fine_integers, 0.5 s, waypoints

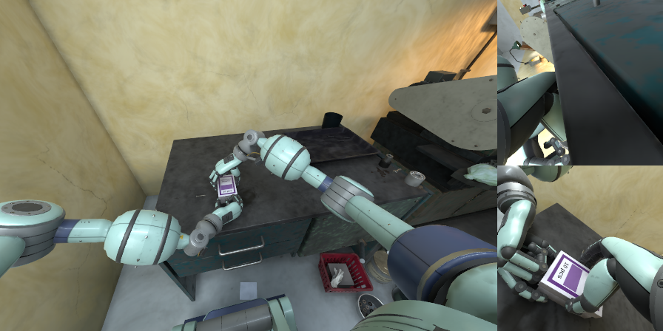R 590 -26 725, 1 4 -100, -1 100 4, 64, tips 15 8 124, 24 87 125, 6 87 125, -10 44 55. L 549 -27 688, 96 0 -27, 0 100 0, 39, tips 15 -10 124, 15 -82 125, 6 -45 63, -10 -43 56. Camera 130 -17 1202, 75 -16 -64, -20 -98 0
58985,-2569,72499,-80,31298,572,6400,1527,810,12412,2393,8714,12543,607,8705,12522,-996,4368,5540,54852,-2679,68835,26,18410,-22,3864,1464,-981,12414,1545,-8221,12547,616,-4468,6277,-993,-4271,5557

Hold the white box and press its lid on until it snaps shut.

59119,-2651,71861,-84,31298,579,4927,1768,4007,11918,2273,7102,12436,581,6987,12203,-994,4373,5535,54873,-2661,68821,26,18410,-12,2374,1703,-3987,11907,1723,-5337,11954,617,-4473,6274,-991,-4274,5549
